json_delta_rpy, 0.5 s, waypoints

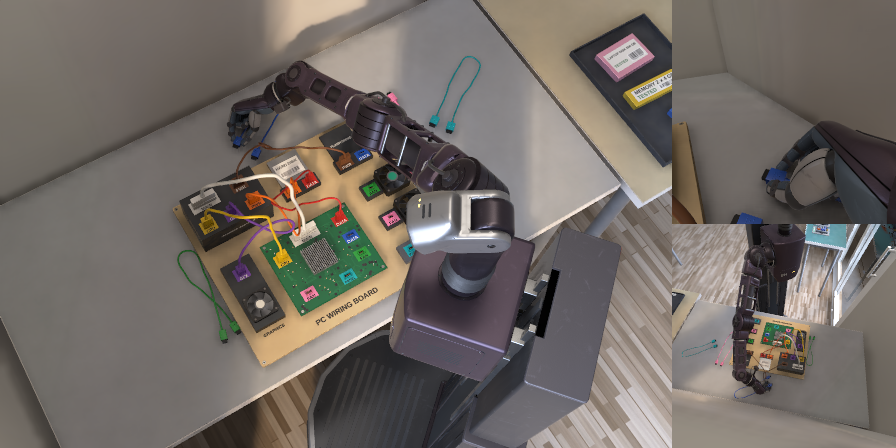R 560 -349 14, 6 64 -76, 99 -11 -1, 3, tips 13 28 104, 13 51 105, 5 37 55, -8 34 49, -17 33 45. Base. Camera 126 432 1583, 10 -39 -92, -95 -33 3

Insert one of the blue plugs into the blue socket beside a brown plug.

{"arm": {"position": {"x": -4.9, "y": -4.2, "z": 17.4}, "rotation": {"roll": 0.1, "pitch": -0.1, "yaw": 0.1}, "grip": 0.00, "thumb": {"thumb_x": 0.0, "thumb_y": 7.0, "thumb_z": -2.0}, "index": {"index_x": 1.1, "index_y": -7.0, "index_z": -2.0}, "middle": {"middle_x": 0.0, "middle_y": 1.0, "middle_z": -1.7}, "ring": {"ring_x": -1.0, "ring_y": 1.0, "ring_z": -1.8}, "little": {"little_x": 0.1, "little_y": 1.0, "little_z": -0.8}}, "base": {"forward": 0.0, "left": 0.1, "turn_left": 0.0}}
